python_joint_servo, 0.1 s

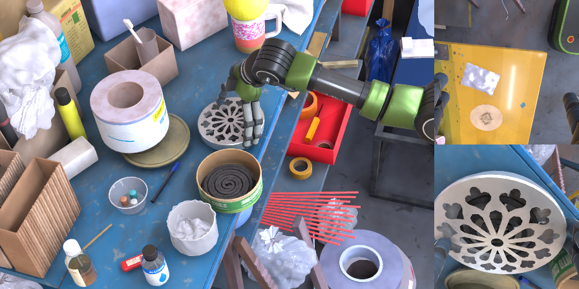R joints 2 71 33 162 62 49, 896 -248 1308, 23 19 -95, -73 68 -4, 126, tips 0 -73 145, 12 71 146, -12 71 145. L joints 0 39 37 0 -116 0, 600 221 944, 0 0 -100, -100 0 0, 126, tips 0 75 145, 12 -74 147, -12 -74 147. Torso joints 816. Camera 440 751 2527, 30 -58 -76, -94 -34 -11
right.servo_j([0.033, 1.240, 0.580, 2.834, 1.085, 0.863])
right.gripper.move(0.126)
right.move_thumb(0.000, -0.073, 0.145)
right.move_index(0.012, 0.071, 0.146)
right.move_middle(-0.012, 0.071, 0.145)
left.servo_j([-0.001, 0.677, 0.650, 0.000, -2.022, 0.000])
left.gripper.move(0.126)
left.move_thumb(0.000, 0.075, 0.145)
left.move_index(0.012, -0.074, 0.147)
left.move_middle(-0.012, -0.074, 0.147)
torso.move(0.816)

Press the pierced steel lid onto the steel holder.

right.servo_j([0.035, 1.259, 0.532, 2.838, 1.066, 0.868])
right.gripper.move(0.082)
right.move_thumb(0.000, -0.048, 0.151)
right.move_index(0.012, 0.051, 0.150)
right.move_middle(-0.012, 0.051, 0.151)
left.servo_j([-0.001, 0.689, 0.624, 0.000, -2.011, 0.001])
